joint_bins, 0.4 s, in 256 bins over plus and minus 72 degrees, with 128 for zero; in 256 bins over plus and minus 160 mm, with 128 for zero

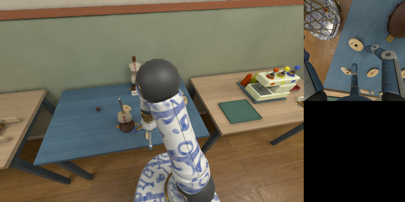R joints -32 29 -17 132 22 19 0, 393 99 82, 5 0 -100, 100 -5 5, 108, tips 0 -111 127, 33 19 147, -32 19 146. Torso joints 541. Base. Camera 17 139 802, 65 -10 -76, -15 -99 0

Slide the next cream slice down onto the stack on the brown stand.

130 137 132 126 137 126 135 194 128 128 128 128 128 128 128 128 128 128 128 128 128
